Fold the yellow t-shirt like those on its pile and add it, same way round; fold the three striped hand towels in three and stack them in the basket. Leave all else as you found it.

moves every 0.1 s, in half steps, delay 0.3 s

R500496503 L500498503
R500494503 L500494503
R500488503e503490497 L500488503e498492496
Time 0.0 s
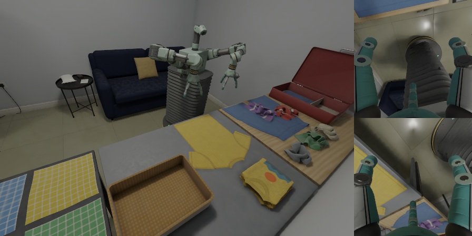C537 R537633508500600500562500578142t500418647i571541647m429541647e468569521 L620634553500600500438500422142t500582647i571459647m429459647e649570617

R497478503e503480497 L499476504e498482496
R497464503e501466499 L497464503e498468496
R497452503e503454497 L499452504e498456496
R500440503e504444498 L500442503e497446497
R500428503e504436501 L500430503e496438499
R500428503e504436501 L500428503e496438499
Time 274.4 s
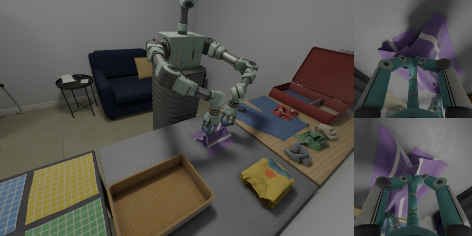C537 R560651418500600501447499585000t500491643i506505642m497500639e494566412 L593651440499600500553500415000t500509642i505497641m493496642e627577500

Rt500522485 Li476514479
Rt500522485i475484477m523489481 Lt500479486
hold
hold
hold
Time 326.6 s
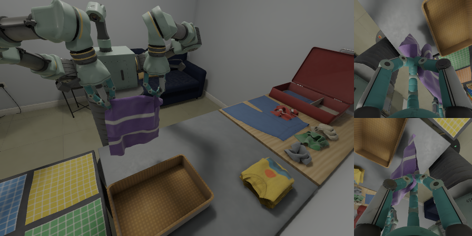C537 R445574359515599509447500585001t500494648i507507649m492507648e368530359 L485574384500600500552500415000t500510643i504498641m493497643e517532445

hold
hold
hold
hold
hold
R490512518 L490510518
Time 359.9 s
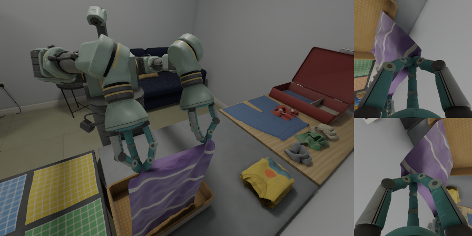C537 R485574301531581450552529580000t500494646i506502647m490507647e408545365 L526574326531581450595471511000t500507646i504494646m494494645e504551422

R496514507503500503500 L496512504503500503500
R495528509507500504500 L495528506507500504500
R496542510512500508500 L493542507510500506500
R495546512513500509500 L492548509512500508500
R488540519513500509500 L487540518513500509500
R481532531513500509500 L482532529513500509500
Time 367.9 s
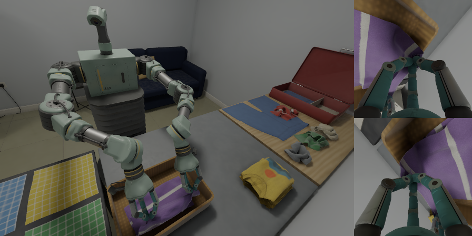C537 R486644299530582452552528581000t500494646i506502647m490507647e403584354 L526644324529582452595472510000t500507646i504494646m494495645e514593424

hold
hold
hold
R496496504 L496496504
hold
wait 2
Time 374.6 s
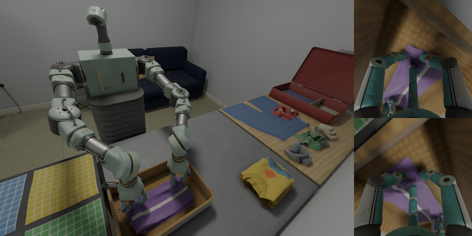C537 R469664318504600494547504588031t500477646i520512647m480512647e406590356 L513663346504600494600497504031t500523647i521488647m480488647e509597420

R495420509 L498422509
R488424516503500500500 L493424517
R480426528504500501500 L485426529503500503500
R474430536506500502500 L478430540506500502500
R471430541504500504500 L476430543e519468517
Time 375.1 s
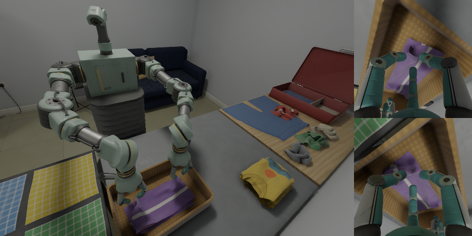C537 R469650319504600494547504588031t500477646i520512647m480512647e403581354 L513650346504600494600497503031t500523647i521488647m480488647e512589421

R471430541504500504500 L474432544506500502500
R471432541504500504500 L474432544504500504500
R471432541507500504500 L474432544506500505500
R473436540 L477434541506500505500
R478450531506500502500 L481450531
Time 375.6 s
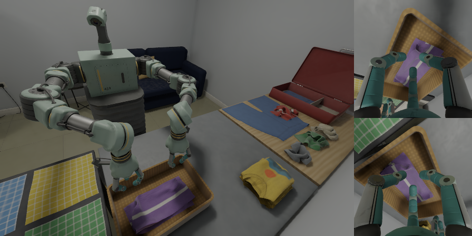C537 R464637325502600497547502588031t500477646i520512647m480512647e397572352 L510637353502600497600498503031t500523647i521488647m480488647e517581425

L488470519
hold
hold
hold
hold
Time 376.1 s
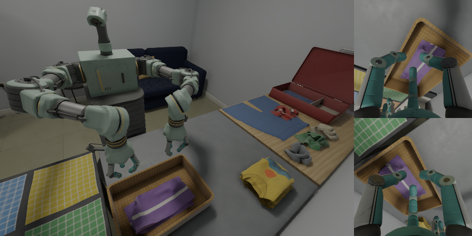C537 R460627331501600500547500588031t500477646i520512647m480512647e392564351 L506627359500600499600500503031t500523647i521488647m480488647e520575428

hold
R507514493497488500500t500504500i496498500m504497500 L505514491500512497500t500496500i496502500m504502500
R514530481496476499500i495497500m505497500 L512530481498522496500t500495500i495503500m505503500
R524546470493466499500t500504500 L518546468497534495500t500495500
R526554464493462499500t500504500i495497499m505497499 L519552463496538496500t500495500i495503500m505503500
R527554463493462499500t500504501i495497500m505497500 L520552462496540496500t500495500i495503500m505503500
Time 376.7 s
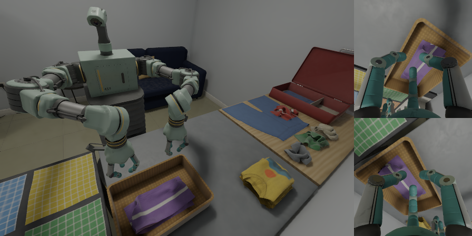C537 R460627331500600500547500588029t500477646i520511647m480511647e392564351 L506627359500600500600500502030t500522647i520488647m480489647e520574428

R526554464494460498500t500504500i495497500m505497500 L520554465494540495500t500495500i495503500m505503500
R525552466493460496500t500505500m504498500 L520554465494540495500t500495500i495503500m505503500
R525554466493460496500t500506500i495497500m505497500 L520554465495538493500t500495500i495503500m505503500
R525554466491460498500t500505500i495497500m505497500 L520554465495538493500t500495500i495503500m505503500
R525556466493462499500t500505500i495497500m505497500 L520552465495536493500t500495500i495503499m506503499
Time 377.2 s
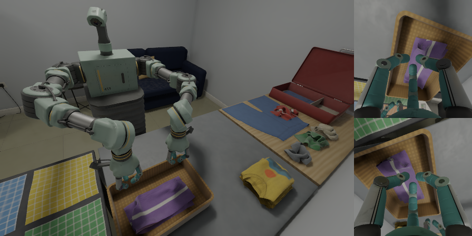C537 R465637324501600497525503597014t500484647i512507647m487507647e399571353 L510637352502600497598497479013t500514647i513492647m487493647e516579424

R517558475493472499500t500505500i495497500m505497500 L515556474496528496500t500495500i495503499m505503499
R509562487496484499500t500505500 L508560485t500496498i495503497m506503497
R503564497t500503498i495497497m505497497 L501564496t500493496i491505495m509506494
R500564500t500505498i492496496m508496496 L497566500t500495498i494504497m507504497
R500566503t500505497 L499566501t500496498m506504497
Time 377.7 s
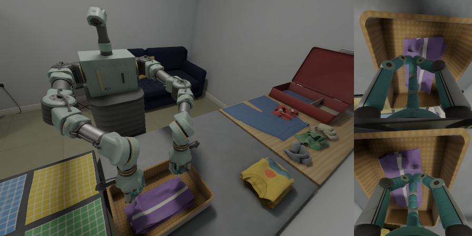C537 R471648317504600493500507600001t500491647i507504648m493504648e407580356 L514648344505600494589493456000t500508647i507496647m493496648e510585419

R499564504 L499564501
R499548504i493496496 L497548503
Rt500505498 L497526503t500491495i488507493m512507492
Rt500515492i480489486m520489486 Lt500480488i475514481m525514480
Rt500525483i468482472m532482472 Lt500471479i465520466m535520465
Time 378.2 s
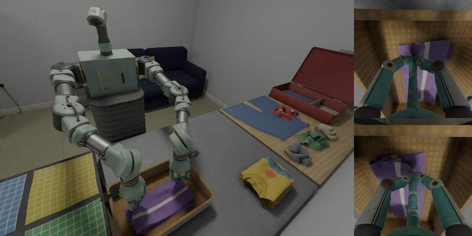C537 R472661316504600492497508600000t500492647i506503648m494503648e410588357 L515661343505600493588493453000t500507647i507496647m494496648e507593418

Rt500530478i463479463m537479463 Lt500471478i465520465m535520464
Lm535520465
Lt500472479
hold
hold
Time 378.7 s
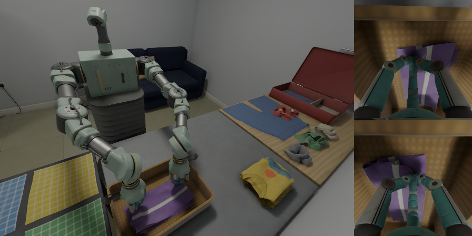C537 R472664316505600492497508600000t500494646i505503647m495503647e411591358 L515664343505600493588492453000t500505646i505497646m495497646e506595418

R495498506
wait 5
L499498504
L499500504
R496500504
L497502503
hold
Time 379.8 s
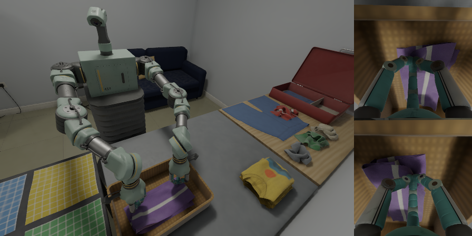C537 R472665316504600492497508600000t500494646i505503647m495503647e410591358 L515664343505600493588492453000t500505646i505497646m495497646e506595418

hold
hold
hold
R495498503 L499498507
R487498502 L499498513
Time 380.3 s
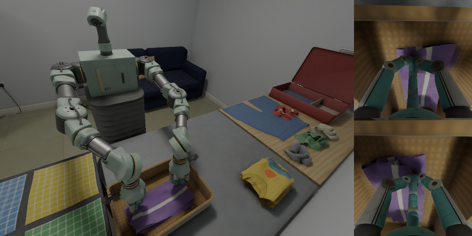C537 R472665316504600492497508600000t500494646i505503647m495503647e410591358 L515665343505600493588492453000t500505646i505497646m495497646e506596417

R480498501 L503498518
R474498499 L504500522
R472498499 L504498522
R473498500 L504500522
R473498500 L504498522
R473498500 L504500522
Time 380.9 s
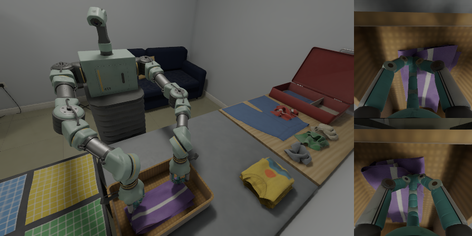C537 R470665315504600492497508600000t500494646i505503647m495503647e408591356 L515665344505600493588492453000t500505646i505497646m495497646e508596419

R472500499 L506500521
R473500500 L506502521
R476500500 L504502517
L501500514i466519466
Li466520465
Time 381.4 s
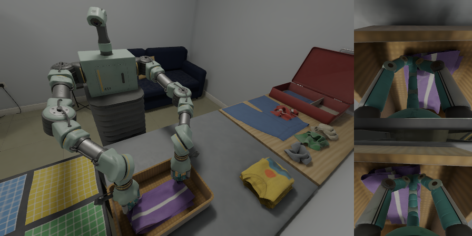C537 R465665315505600492497508600000t500494646i505503647m495503647e402590353 L517666348505600493588492453000t500505646i505497646m495497646e513596423

hold
Rt500523484i469483472m530482472 Li466520466
Rt500517488i476487480m524486480
Rt500511493i484491488m516490488
R497484503t500506495i488493491m511492491 L499484501t500478483i471517471m530518471
